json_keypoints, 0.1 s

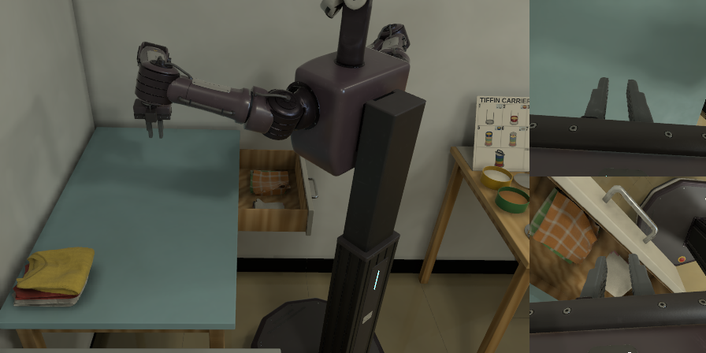R 309 -180 932, 10 11 -99, -98 -16 -12, 26. L 556 308 1071, 11 -9 -99, -64 -77 -1, 22. Base. Camera -686 975 1868, 60 -56 -57, -66 -75 4
{"right": {"points": [296.8, -193.5, 1051.0, 331.6, -176.8, 935.1, 286.3, -184.0, 929.7]}, "left": {"points": [542.1, 318.1, 1190.2, 542.4, 291.6, 1071.3, 569.1, 323.8, 1071.6]}, "base": [0.0, 0.0, 0.000]}

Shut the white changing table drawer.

{"right": {"points": [289.3, -204.0, 1037.1, 324.6, -182.1, 922.1, 280.8, -195.1, 915.5]}, "left": {"points": [542.2, 317.9, 1190.7, 542.5, 291.4, 1071.8, 569.3, 323.7, 1072.0]}}
